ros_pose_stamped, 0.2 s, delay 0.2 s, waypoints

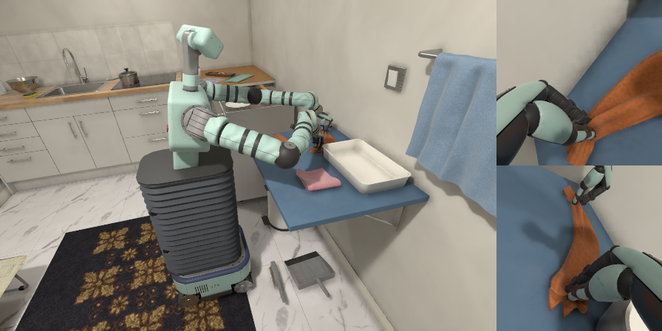R 593 -115 865, 0 1 -100, 91 42 0, 0, tips 11 38 105, 18 42 105, 4 45 105. L 730 51 865, 0 0 -100, -99 15 0, 0, tips 13 -32 106, 18 -43 106, 4 -43 105. Base. Camera 69 -1074 1436, 17 84 -52, 97 -23 -7
right_pose: {position: {x: 0.5929, y: -0.1151, z: 0.8652}, orientation: {x: -0.537, y: -0.843, z: -0.002, w: 0.002}}
right_gripper: {position: 0.0000}
right_thumb: {thumb_x: 0.0112, thumb_y: 0.0380, thumb_z: 0.1049}
right_index: {index_x: 0.0179, index_y: 0.0422, index_z: 0.1055}
right_middle: {middle_x: 0.0036, middle_y: 0.0450, middle_z: 0.1054}
left_pose: {position: {x: 0.7302, y: 0.0513, z: 0.8649}, orientation: {x: -0.651, y: 0.759, z: 0.001, w: 0.001}}
left_gripper: {position: 0.0000}
left_thumb: {thumb_x: 0.0134, thumb_y: -0.0317, thumb_z: 0.1056}
left_index: {index_x: 0.0185, index_y: -0.0434, index_z: 0.1059}
left_middle: {middle_x: 0.0038, middle_y: -0.0426, middle_z: 0.1053}
base: {forward: 0.0000, left: 0.0000, turn_left: 0.000}

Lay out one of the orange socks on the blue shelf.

right_pose: {position: {x: 0.5847, y: -0.1133, z: 0.8935}, orientation: {x: -0.545, y: -0.839, z: -0.002, w: 0.001}}
right_thumb: {thumb_x: 0.0169, thumb_y: 0.0688, thumb_z: 0.0891}
right_index: {index_x: 0.0155, index_y: 0.0225, index_z: 0.0949}
right_middle: {middle_x: 0.0042, middle_y: 0.0352, middle_z: 0.1006}
left_pose: {position: {x: 0.7143, y: 0.0560, z: 0.8937}, orientation: {x: -0.649, y: 0.761, z: -0.001, w: 0.001}}
left_gripper: {position: 0.0002}
left_thumb: {thumb_x: 0.0168, thumb_y: -0.0636, thumb_z: 0.0906}
left_index: {index_x: 0.0160, index_y: -0.0235, index_z: 0.0964}
left_middle: {middle_x: 0.0042, middle_y: -0.0344, middle_z: 0.1007}
base: {forward: 0.0001, left: 0.0009, turn_left: 0.001}
